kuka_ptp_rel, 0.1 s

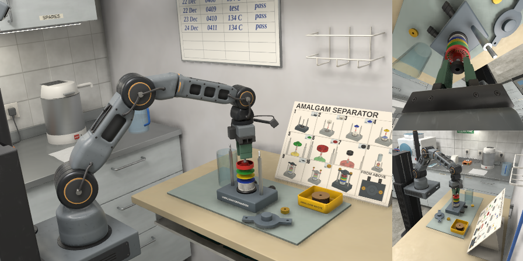R joints 21 35 74 0 72 -168, 562 -194 179, 0 0 -100, -55 -84 0, 26. Torso joints 536. Base. Camera -456 -1121 690, 63 72 -29, 73 -68 -9

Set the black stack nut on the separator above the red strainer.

PTP_REL {A1 0.00, A2 -0.02, A3 0.09, A4 0.00, A5 -0.09, A6 0.00}
GRIP(16.3)
